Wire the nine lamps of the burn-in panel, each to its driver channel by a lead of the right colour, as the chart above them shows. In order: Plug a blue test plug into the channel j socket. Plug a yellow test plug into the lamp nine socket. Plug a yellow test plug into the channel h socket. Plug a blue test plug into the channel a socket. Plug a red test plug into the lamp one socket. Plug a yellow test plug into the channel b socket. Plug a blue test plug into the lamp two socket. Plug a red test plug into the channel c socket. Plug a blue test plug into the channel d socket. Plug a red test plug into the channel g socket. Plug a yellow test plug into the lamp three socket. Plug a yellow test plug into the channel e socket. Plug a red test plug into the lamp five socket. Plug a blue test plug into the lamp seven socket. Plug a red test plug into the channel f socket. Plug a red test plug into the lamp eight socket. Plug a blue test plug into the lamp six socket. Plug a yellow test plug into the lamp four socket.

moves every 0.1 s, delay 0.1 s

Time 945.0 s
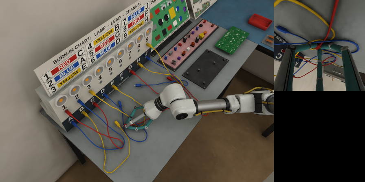C555 R491738363433574489517500401007t500486699i505506696m494506698e631689365

R501466497500513499500t500522492i492483495m509484494
R501454496500518499500m508484494
R500446500500520498500e483511489
R499447512500521498500t500524490i492482494m508483494
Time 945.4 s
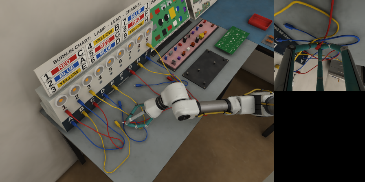C555 R492728363433574497505500400007t500486699i506506697m495506697e629691363

R497454526499521498500t500527489i489480492m510481493
R497463540499521498500t500525490i491482493m508483494
R497471548500521498500t500523491i493482494m506483495
R496475551500521498500
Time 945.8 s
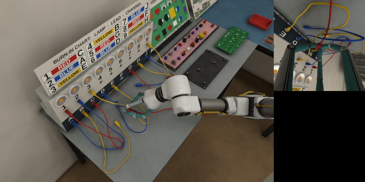C555 R491712372436576513479499402007t500486699i506506697m495505697e621692362

R494477552500521498500t500524491i494482494m505483495
R487479552500521498500e465493506
R480484549500521498500e457492504
R474490540500520498500e453493500
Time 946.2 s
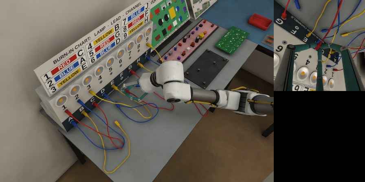C555 R489704391443577528455499411007t500485699i506505697m495505698e611690365

R472495530500519498500t500527489i491480493m507481493
R477497520500514499500t500525490i493482494m505482495
R484498513t500524491i494483495m504483495
R492498507
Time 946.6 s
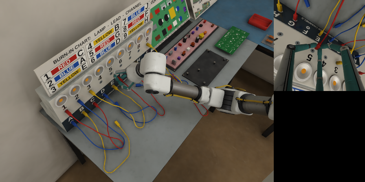C555 R481702405452579539437500423007t500485699i506505697m494505698e595688365

hold
hold
hold
R495500501498502498500t500532486i492481493m506482494
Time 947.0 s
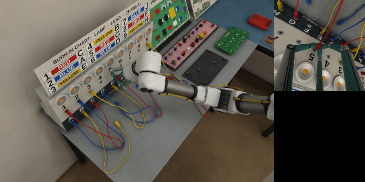C555 R479702407453579540435500424007t500485699i506505697m494505698e592687365

R490501504496504495500t500533485i490480492m508481493
R488500505496504495500t500530487
R491499504t500527489i491479492m507480493
R494498502501501501500
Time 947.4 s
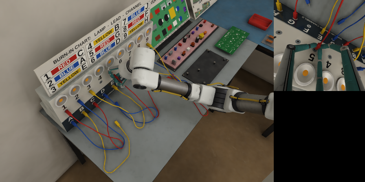C555 R476703408458582538432500427007t500485699i505505697m494505698e587684365

R496498502503500504500t500529488
R496499502505500506500
R495498503506500507500t500530488i489478492m508480493
R494498503507500507500t500533486i486476489m512478491
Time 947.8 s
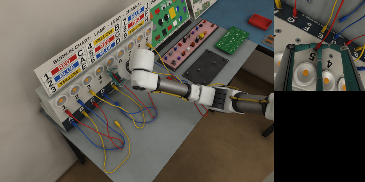C555 R475703410455579541432499427007t500485699i506504697m495504697e587685365

R493497503506500507500t500536484i482474487m514476489
R492497504505499506500t500538483i480474485m515475488
R492497505504499505500m513475489
R492497504i481474486
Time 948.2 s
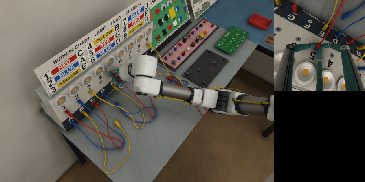C555 R473703411451574546431499427006t500484699i506503696m496503697e590687364

Rt500536485i469482482m530481481
hold
hold
hold
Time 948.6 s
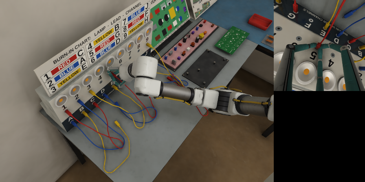C555 R473703411450573547431499427005t500485699i506504696m498505696e591687363

R497498499
R500499497t500527490i477485488m522485487
R501499497t500509497i492495496m508495496
R501498496t500499500i501500500m501500500
R505495493t500499500i502500500m500501500
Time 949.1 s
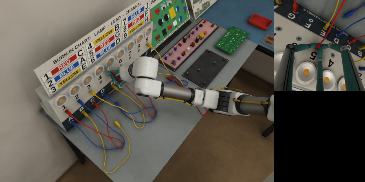C555 R473703411449572547432499427006t500484699i505505696m497505697e592688363

R511491488500499499500t500499500i502500500m499501500
R521485484499493496500t500499499i502501500m499501499
R529482484497487492500m499501499
R538487494496482490500i502502500m497501500
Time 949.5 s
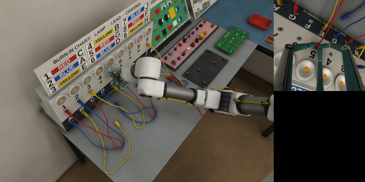C555 R476700408449573546434500425012t500481699i508505696m496506697e594688364

R543496507495480488500t500500501i505502502m492503502
R544506521495480488500t500501501i506502502m491503502e539482527
R541513529495480488500i505502502m493502502
R537520533495480488500m496501501
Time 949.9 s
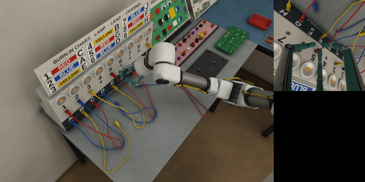C555 R491699408450581530452504412020t500481699i513508698m488509698e606683373

R533525533496480488500
R524534527496480488500
R514541521496480488500
R504543513495480488500m499500500
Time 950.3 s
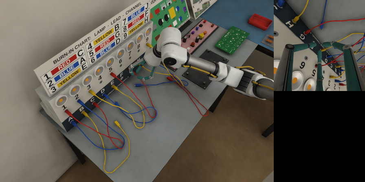C555 R503709419457589515475504403023t500482699i516509699m485510699e615676381

R498538508496481489500t500499500
R496529503497487493500
R498521501
R499512499500498499500
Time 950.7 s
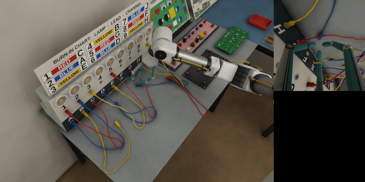C555 R504723422468595501498500400024t500481699i516509699m484510699e609672383

R500504499
hold
hold
hold
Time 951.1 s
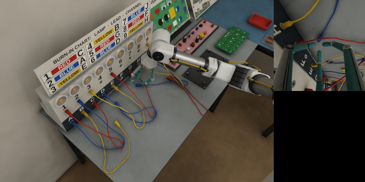C555 R504727422469595500500500400025t500481699i516509699m484510699e609672383

R502503497
R503507497500499500500
R504511498500497500500e501505496
R503513501500496500500e500504497
R502514502500496500500
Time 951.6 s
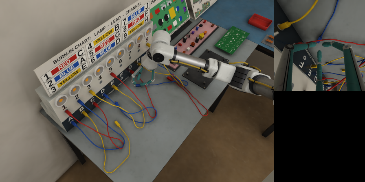C555 R504729422469595500501500400025t500481699i516509699m484510699e609673382

R501514502501497500500
R501514501501498500500
R501513499
R501510499
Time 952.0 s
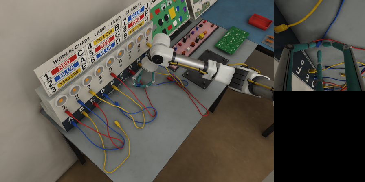C555 R505735423469595499505500400024t500481699i516509699m484510699e609674381

R501507499t500500501i501501501
R500504499
hold
hold
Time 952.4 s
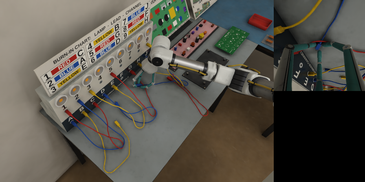C555 R505737423469595499505501400024t500481700i515509699m484510699e609675381

Rt500504500i500499501m501499501
Rt500506500i498498501m503498501
Rt500506500i498498501m504498500
Rt500501500i498498501m500499500
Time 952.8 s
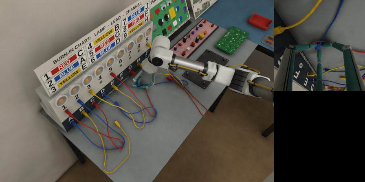C555 R505737423469595499505501400019t500485700i513508699m485509700e609675381

Rt500505498i499498499m504497498
Rt500508497i495496498m509494497
R500501498499500501500
R502502498499500508500
R504503498499500516500
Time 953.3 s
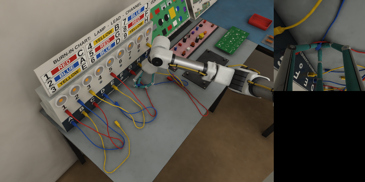C555 R505738423469595499505501400014t500486700i510508698m489509699e609675381

R506504498499500521500
R506504498498499523500
R506505499498499524500
R505505499498500523500
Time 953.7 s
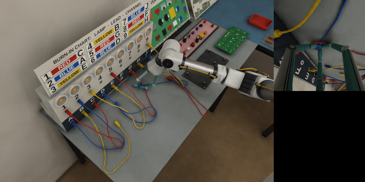C555 R505738423449586498506501400012t500486699i508507697m491508699e621678378

R504504498499501516500
hold
R500502498
hold
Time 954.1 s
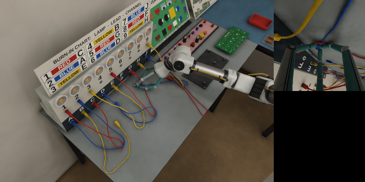C555 R505738423433574497506501400011t500486700i507508697m491508699e631681374

hold
Rt500514496i492491497m511491495
Rt500523491i481485491m522484489
R500498498t500529488i474481486m528480484
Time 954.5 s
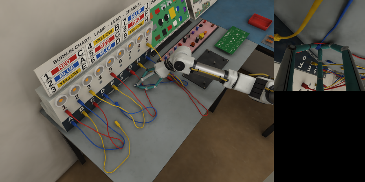C555 R505738423432574497506501400009t500487699i506507697m493508698e631681374

R501493497500501500500i475481486m526480485
R502485496500507500500t500529488
R503476495499514499500t500526490i479483489m521482488e508506492
R503466493499519499500t500521492i485486492m515486491e508508489
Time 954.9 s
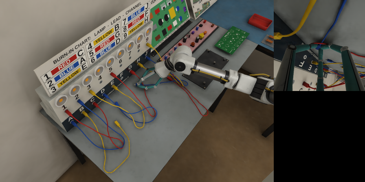C555 R506735423433574500501500400007t500488699i504507697m496508697e632681374

R503459492499520498500e504508490
R503455494500521498500
R502455496500521498500i484486492m516486492
R501455500499521498500
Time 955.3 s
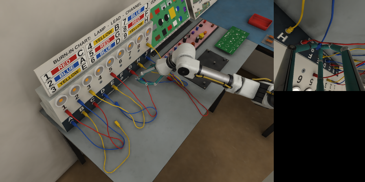C555 R507722422436576515477499403007t500487699i504507697m496508697e634684370

R499455504499521498500
R495458510499521498500e470501504
R490463514500521498500
R485473516500521498500
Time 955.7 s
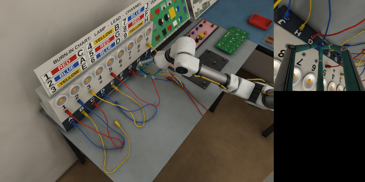C555 R507707425444577529453499412007t500487699i504507697m496508697e627685370

R482483515500520498500
R484492512500514498500
R489496509500507499500
R495498505
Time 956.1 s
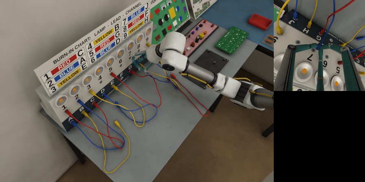C555 R502702432453579540435500424007t500487699i504508697m496508697e613685371

hold
hold
hold
hold
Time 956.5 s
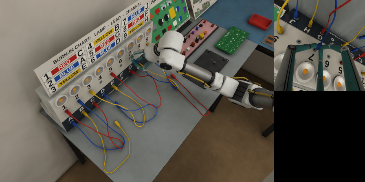C555 R501702433453579540435500424007t500487699i504507697m496508697e611685372

hold
R496499502498506498500
R491499504496510495500t500524491i481484490m519484489
R489499505496510495500i480484489m520483488
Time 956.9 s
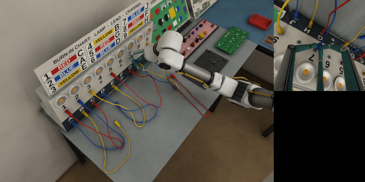C555 R500702433455580541432500427007t500487699i504507697m496508697e610684372

R491498505m520483489
R495498503501502501500i480483489
R497498502503500504500
R496499502505500506500
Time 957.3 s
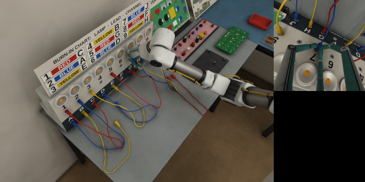C555 R498702435461582542427500431007t500487699i505507697m496508697e602683372

R494498502506500507500t500526489i478483488m521482488
R493498503507500507500t500530487i474481485m524480485
R493498503506500507500t500533485i470479482m527479483
R492498504505499506500t500534485i468478481m528477482
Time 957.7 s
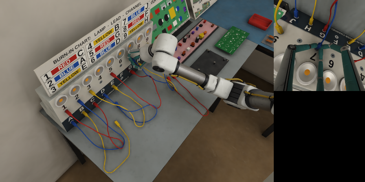C555 R497702436455576547427499432006t500488699i505507697m498507697e605685370

R491498504504499505500m529477481
R491497504
hold
hold
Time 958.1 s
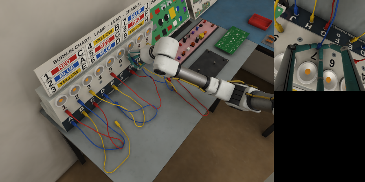C555 R496702437452572550427499432006t500488699i505507697m498507696e607686369

hold
R497499499
R501500497t500526490i475483487m522482487
R501500497t500509497i491494496m508494496
R502499496t500499500i501500500m501500500
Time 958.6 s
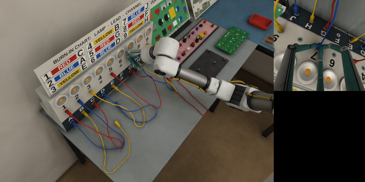C555 R496702437452572550427499431006t500488699i505507697m498508697e607687369

R506495492t500499500m500501500
R513490486499500500500t500499500i502501500m499501500
R524483480497499497500t500499499i501501500m499501499e514500501
R535480477495499494500t500498499i502502500m498501499
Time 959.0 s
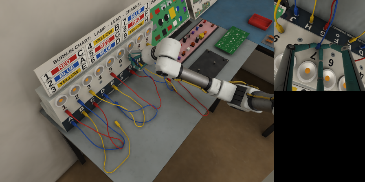C555 R498701435451572550427498431011t500484699i507508697m496509697e610687368

R547487484493498492500t500498500i504501501m494502501
R556497494492498491500i506501501m492501502
R562507504491498490500t500499501i506500502m492500503
R563512509491498490500m495499501e541491506
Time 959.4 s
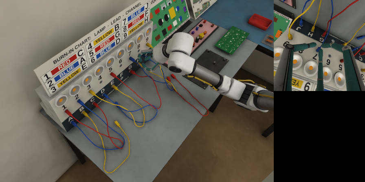C555 R513698429456579543429499430019t500482699i512509698m490510698e619686370

R562516511491498490500i502500501m497500501e540491504
R560520512491498490500i501500500m498500500e538491502
R552529511492498490500e532492500
R541540509492499490500
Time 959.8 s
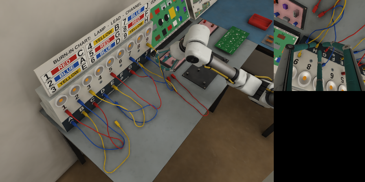C555 R535704433465587533430499428024t500481700i516509699m485510699e633683372

R524546506492499490500
R510545503492499491500
R502536500
R500526499497499497500
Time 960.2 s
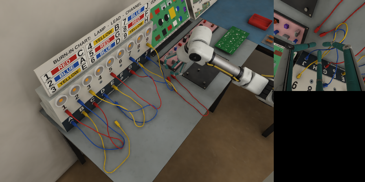C555 R547719435475594524432500427024t500481700i516509699m484510699e638682371

R500514498
R501506499
hold
hold
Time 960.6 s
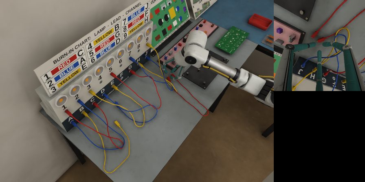C555 R547727435477595521432500426024t500481700i516509699m484510699e637682371

R500498498
hold
hold
R500498499500504500500
R500497499500509500500
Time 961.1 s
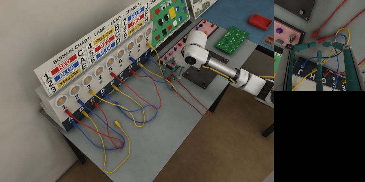C555 R547727435477595521432500427024t500481700i516509699m484510699e637682371

R499496498500514500500e489508494
R498495498501518500500
R497496498500520500500
R497497500500521500500
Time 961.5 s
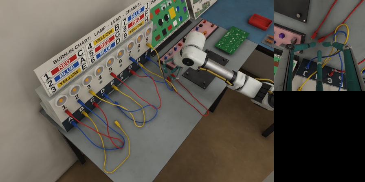C555 R547726435481595525420500439024t500481700i516509699m484510699e634685369

R498500500500521500500
R499501499500521500500
R499501498500518500500
R499501498500514500500
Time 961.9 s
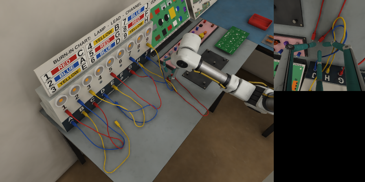C555 R546727436487595528408499461024t500481700i516509699m484510699e628688367

R499500499501509500500
R500499499
hold
hold
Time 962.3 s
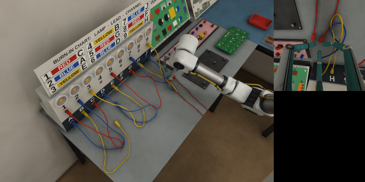C555 R546727436490595530404499471024t500481700i516509699m484510699e625689366

R499504498496500498500
R498510498492500497500
R497517498487500496500
R497520499484501495500
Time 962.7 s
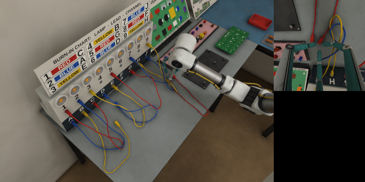C555 R546730435493597524404500471024t500481700i516509699m484510699e623689367

R498518500484501496500
R499513500487501497500
R500508499492500498500
R500505499
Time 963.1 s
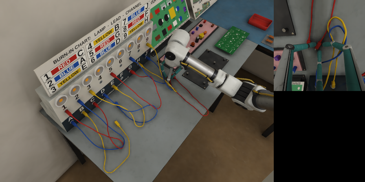C555 R546736434497600507404499473024t500481700i516509699m484510699e615686370

hold
Ri501500500
hold
Rt500505500i496498500m504498500
Ri496498500
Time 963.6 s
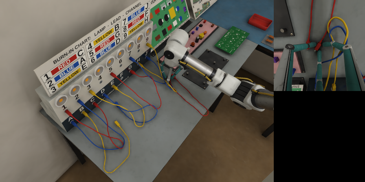C555 R546737434498600505404499472024t500481700i516509699m484510699e614685371

Rt500505500i496498500m504498500
Rt500500499i501500500m504497500
Ri501500500m504497500
Rm504496500
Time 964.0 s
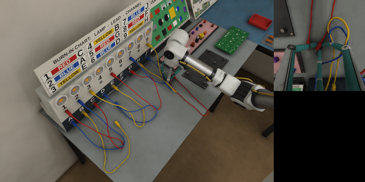C555 R546737434498600505404500472018t500485700i513508700m488508700e614685371

Rt500505499i495497498m503497498
Rt500507499i492495498m506496497
R501499498502496501500
R501499497506490502500t500506498i495496498
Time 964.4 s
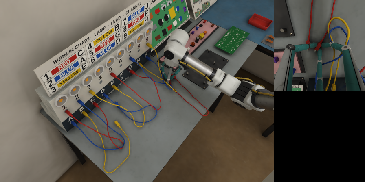C555 R546738434498600505404500472014t500485699i511507699m491507699e614686371

R502499497509485503500t500507498
R503500497510482504500
R504500497510481505500
R504500497509480505500
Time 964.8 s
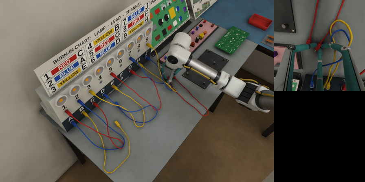C555 R546738434494599513409500458012t500485699i509508698m492507699e621686369

R504500498509480506500e531501494
R504500498509480506500
R504501498510484508500
R504503496513490511500
